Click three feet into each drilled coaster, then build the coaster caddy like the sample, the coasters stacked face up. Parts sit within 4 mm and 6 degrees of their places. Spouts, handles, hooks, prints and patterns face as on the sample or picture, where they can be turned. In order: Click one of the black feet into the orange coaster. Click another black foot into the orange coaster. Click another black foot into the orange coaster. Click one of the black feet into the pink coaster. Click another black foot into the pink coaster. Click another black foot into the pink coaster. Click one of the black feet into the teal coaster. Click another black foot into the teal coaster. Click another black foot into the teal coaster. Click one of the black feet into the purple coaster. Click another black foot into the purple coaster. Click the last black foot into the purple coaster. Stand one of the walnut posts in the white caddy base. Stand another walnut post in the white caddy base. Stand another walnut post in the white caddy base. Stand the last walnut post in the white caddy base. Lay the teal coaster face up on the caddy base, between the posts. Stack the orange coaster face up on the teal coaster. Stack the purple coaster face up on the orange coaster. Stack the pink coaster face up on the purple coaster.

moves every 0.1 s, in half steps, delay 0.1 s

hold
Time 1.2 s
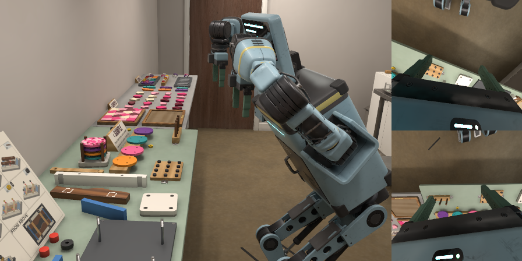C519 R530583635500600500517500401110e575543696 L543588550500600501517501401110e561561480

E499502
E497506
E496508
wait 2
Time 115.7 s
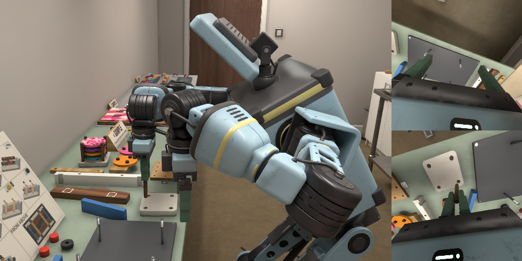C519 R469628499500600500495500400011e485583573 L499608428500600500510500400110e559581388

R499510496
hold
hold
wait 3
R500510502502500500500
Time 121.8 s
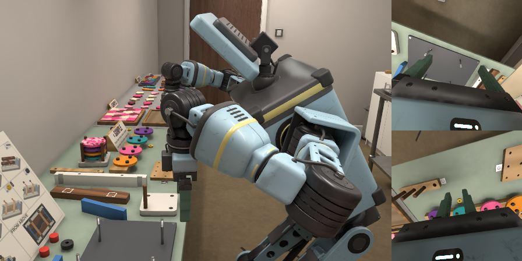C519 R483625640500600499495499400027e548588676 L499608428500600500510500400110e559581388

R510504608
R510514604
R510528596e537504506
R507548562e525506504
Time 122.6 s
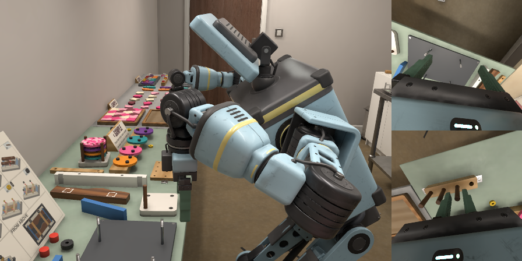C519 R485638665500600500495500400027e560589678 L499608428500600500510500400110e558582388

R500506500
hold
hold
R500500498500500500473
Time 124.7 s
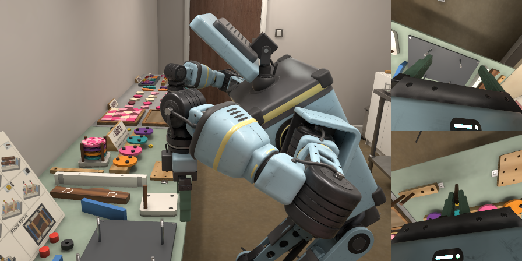C519 R486625624500600500495500400011e541588674 L499608428500600500510500400110e558582388

R502500391e423494469 Le502496502
R503502388e413496461
R501498389e412492455
R502500391
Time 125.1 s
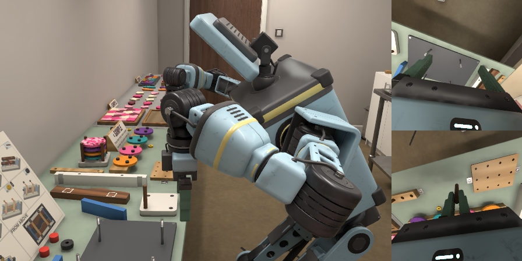C519 R486625600500600500495500400011e523587666 L500608428500600500510500400110e559581388

R502500391
R503502388
R501500389e417490419
R502500391e424488412
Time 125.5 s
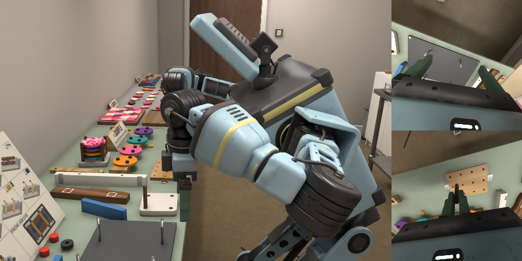C519 R487625577501600500495500400011e504585650 L499608428500600500510500400110e558582388

R504498390e432488409
R502498391
R502502391
R504504390
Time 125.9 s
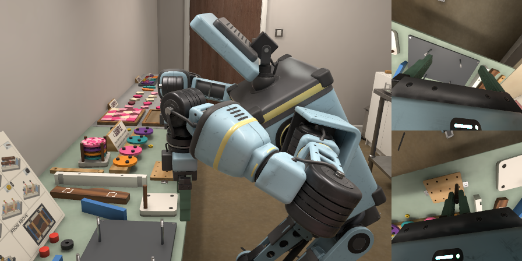C519 R487625553501600500495501400011e490583629 L499608428500600500510500400110e559581388

R504500390
R504498390e472486395
R502500391
R502500391498500502500
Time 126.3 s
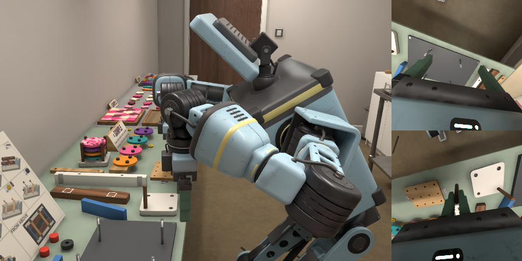C519 R488625530501600501495501400011e483581605 L499608428500600500510500400110e558582388

R502500391
R502500394
R504504404
R502508419
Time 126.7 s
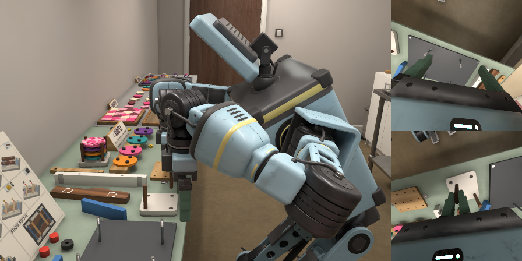C519 R488626507500600500495500400011e483581583 L499608428500600500510500400110e558582388

R500514445
R499516470
R500514488e502500490
R499508496
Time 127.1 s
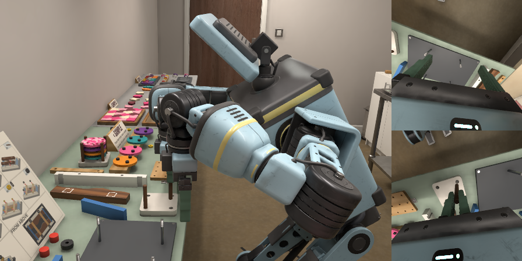C519 R488629499500600500495500400011e485582575 L499608428500600500510500400110e559581388

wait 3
R500500500
hold
hold
R502512502
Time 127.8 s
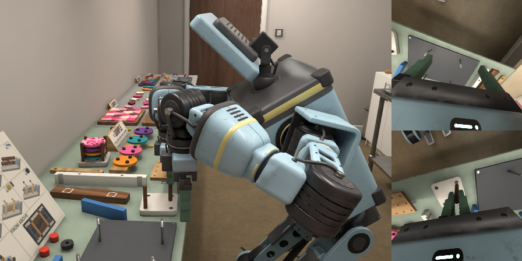C519 R488629499500600500495500400011e485582575 L499608428500600500510500400110e559581388

R504522501
R502526502502500502500
R502522500
R502516500
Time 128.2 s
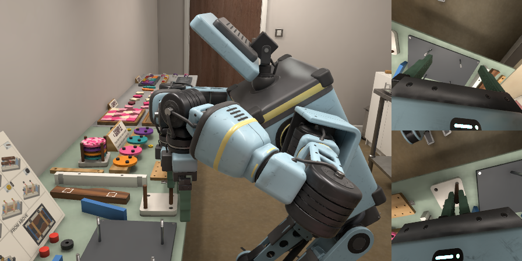C519 R489633499499600501495501400011e485584575 L499608428500600500510500400110e559581388

R500512500
R498512500
R500512500
R500516500
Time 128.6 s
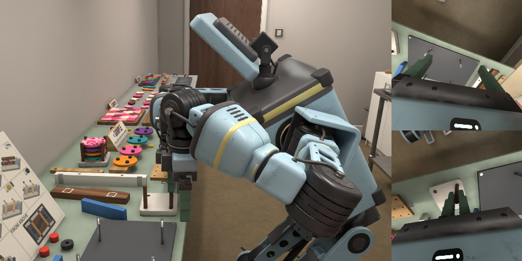C519 R489636499499600500495500400011e485586575 L499608428500600500510500400110e559581388

R500522500
R500526500
R500528502
R500522502
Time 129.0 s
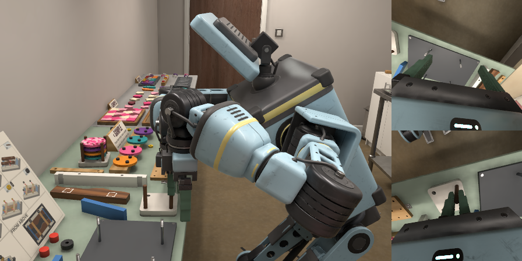C519 R489639499499600500495500400011e484587575 L500608428500600500510500400110e559581388

hold
R500514500
R500506500
R500502500
R500498500
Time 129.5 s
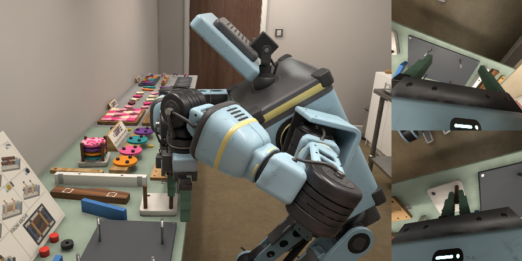C519 R489639499499600500495500400011e484587575 L499608428500600500510500400110e559581388

R500496500
hold
hold
R500496500500500500516
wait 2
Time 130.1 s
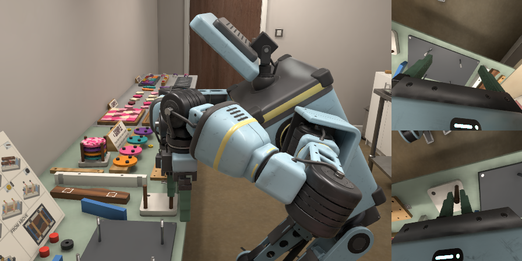C519 R489638499499600500495500400027e484587575 L499608428500600500510500400110e559581388

hold
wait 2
R500488502
R500470502
R500450510e500468510
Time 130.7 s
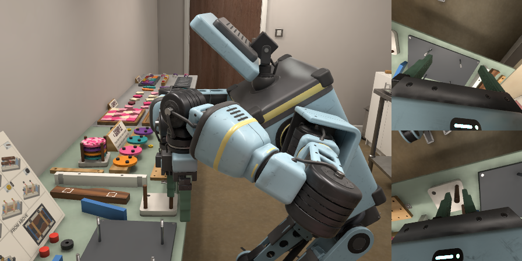C519 R489636499499600501495501400027e484586575 L499608428500600500510500400110e559581388

R500438524e498464525
R498450557e492476556
R499472589e489490589
R498490606500500498500e492500604
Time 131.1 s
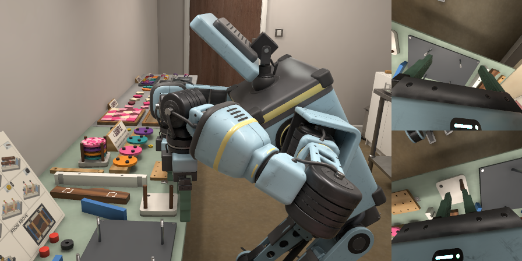C519 R489626508499600500495500400027e483580586 L500608428500600500510500400110e559581388

R496496610e498502609
R498500609
R498500608
R498502607
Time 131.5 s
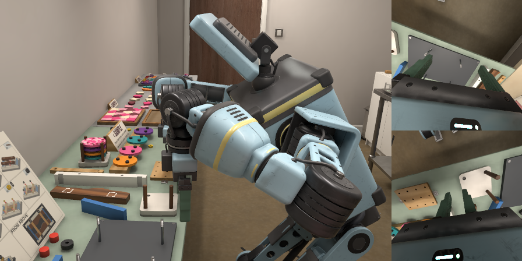C519 R488625531500600500495500400027e484582610 L499608428500600500510500400110e559581388

R496502610
R496500610
R498500607e546502604
R498500609
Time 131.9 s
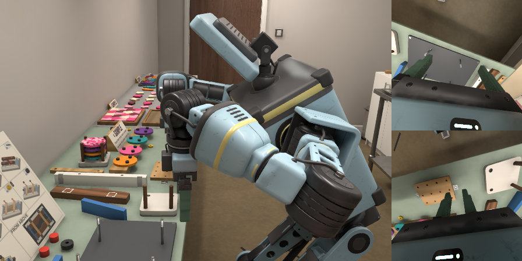C519 R488625554500600500495500400027e492583633 L499608428500600500510500400110e559581388

R498500609
R498500607
R496500608
R496500610
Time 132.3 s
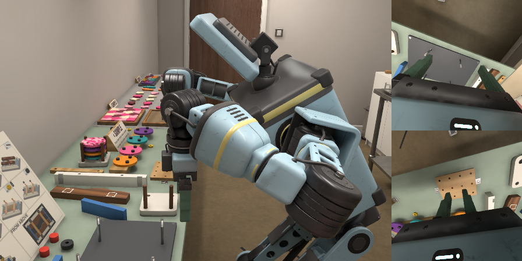C519 R487625578500600500495500400027e507586653 L499608428500600500510500400110e559581388

R498500609
R498500607
R498500607
R498500609
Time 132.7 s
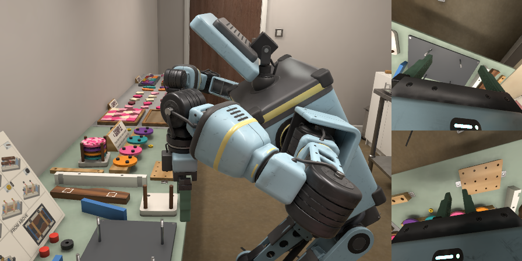C519 R487625601500600500495500400027e526588668 L499608428500600500510500400110e559581388

R498500609
R496500610
R498500607500500498500
R498500607
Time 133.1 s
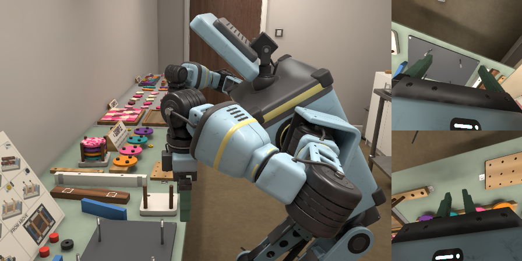C519 R486625624500600499495499400027e544588675 L499608428500600500510500400110e559581388

R498500609
R498500609
R498500607
R498500607
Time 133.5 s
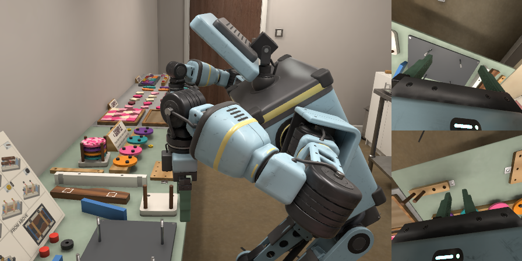C519 R486625648500600499495499400027e556587677 L499608428500600500510500400110e559581388

R498504607502500500500e525504504
R497516604e519506503
R498530593e515506504
R499546559
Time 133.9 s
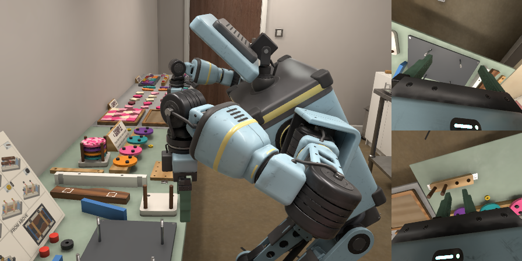C519 R485627670500600499495499400027e560588678 L499608428500600500510500400110e559582388

R500560524
R501552504
R500534500
R500518498
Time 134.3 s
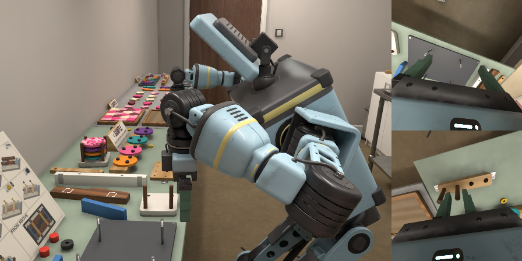C519 R485638676500600499495499400027e562588678 L499608428500600500510500400110e559581388

hold
hold
hold
R500498500500500500473
hold
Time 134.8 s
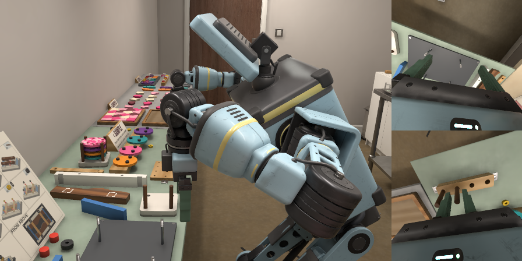C519 R485639676500600500495500400027e562588678 L499608428500600500510500400110e559581388

R500500500
hold
hold
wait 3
R500486500
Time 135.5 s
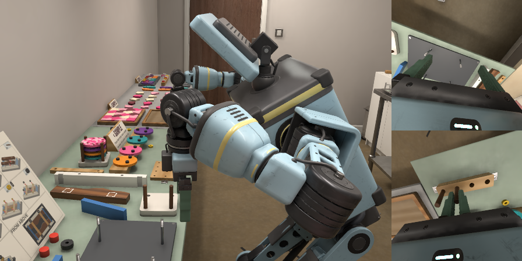C519 R485639676500600500495500400011e562588678 L499608428500600500510500400110e559581388

R500470498
R498448488
R496434472
R492446436
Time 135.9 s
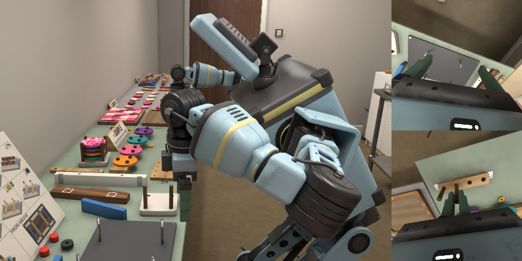C519 R485629673500600500495500400011e560588678 L499608428500600500510500400110e559581388

R490472406
R488490391
R487496389
R487500389
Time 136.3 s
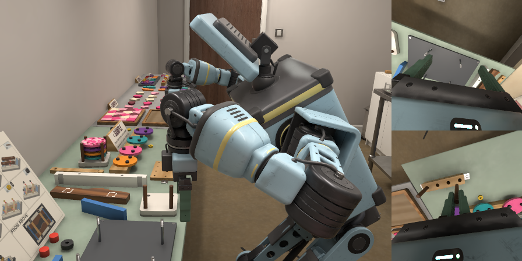C519 R483625651500600500495500400011e553588677 L499608428500600500510500400110e559581388

R487500389
R487500387
R487500389e432494480 Le500500502
R489502388
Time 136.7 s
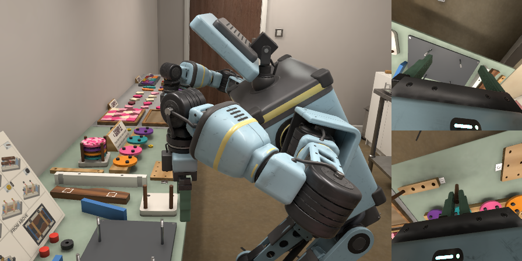C519 R480625627501600500495500400011e539588673 L499608428500600500510500400110e558582388

R489500388
R489502388
R487500389e416492454
R487500389
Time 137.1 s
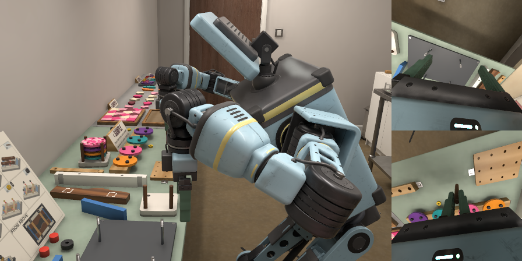C519 R478626603501600500495500400011e521587664 L499608428500600500510500400110e558582388

R487498389498500502500
R489498388
R489500388
R489502388
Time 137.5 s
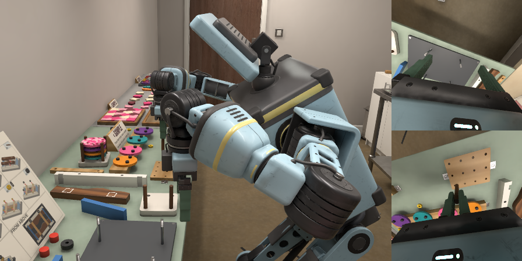C519 R475625580500600500495500400011e503586649 L499608428500600500510500400110e558582388

R489502388e434492409
R489500388e441490406
R487498389e449488405
R487500389
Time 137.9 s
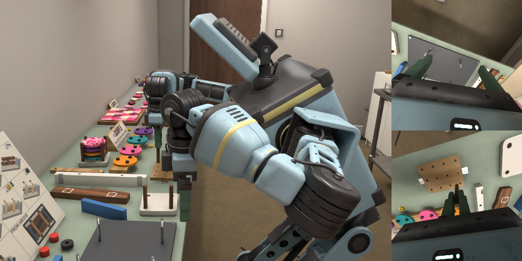C519 R473625556501600500495500400011e490585629 L499608428500600500510500400110e558582388

R489500388
R489500390
R490502392
R491504402
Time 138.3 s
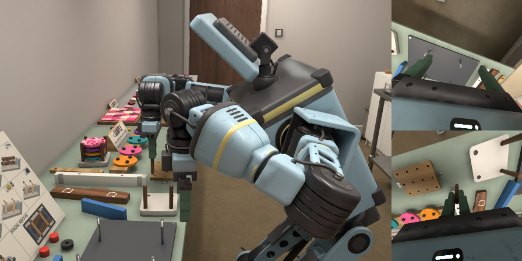C519 R470625532501600500495500400011e483584606 L499608428500600500510500400110e558582388

R491508416e494492420
R494512444e498494446
R497516468e500502472
R498516486e498510488
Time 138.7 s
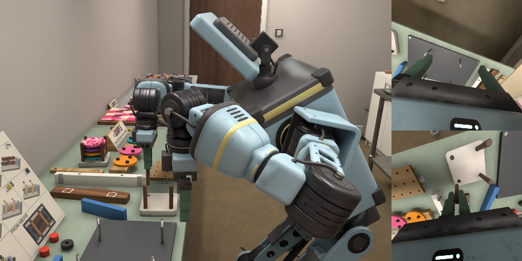C519 R469628519500600500495500400011e482583594 L500608428500600500510500400110e558582388

R499508496 Le500494502
hold
hold
hold
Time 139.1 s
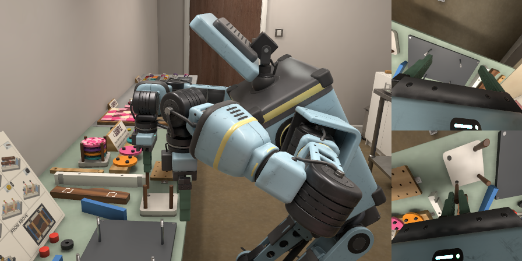C519 R469629518500600499495499400011e482584593 L500608428500600500510500400110e559581388

hold
hold
R500512500
R502526500502500498500
R502528500
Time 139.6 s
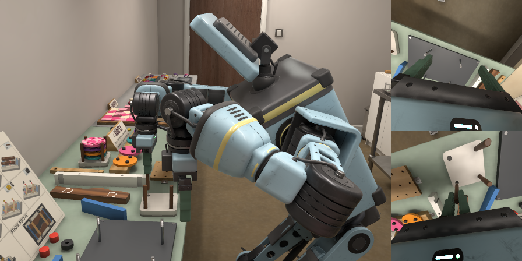C519 R469632518501600500495500400011e482585593 L500608428500600500510500400110e559581388

R500522500500500500500
R500518500
R500514500
R500512500
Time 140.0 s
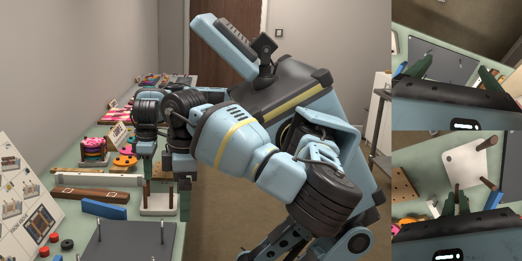C519 R469635518501600500495500400011e482588593 L499608428500600500510500400110e559581388

R500512500
R500520500
R500524502
R500528502
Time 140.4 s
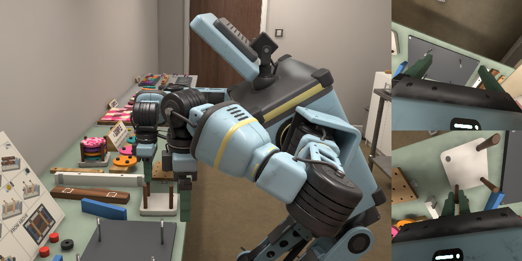C519 R469638518501600499495499400011e482589593 L500608428500600500510500400110e559581388

R500530502
R500526502
hold
R500516502
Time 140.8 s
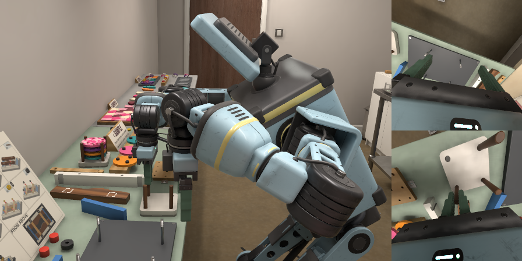C519 R469639518500600499495499400011e482590594 L500608428500600500510500400110e559581388

R500506502
R500502502
R500498502
hold
hold
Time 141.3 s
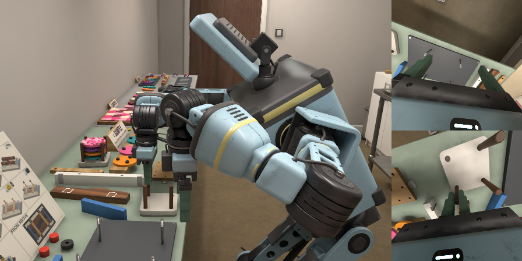C519 R469639518501600499495499400011e482590594 L499608428500600500510500400110e559581388

R500496500502500500516
hold
R502498500
hold
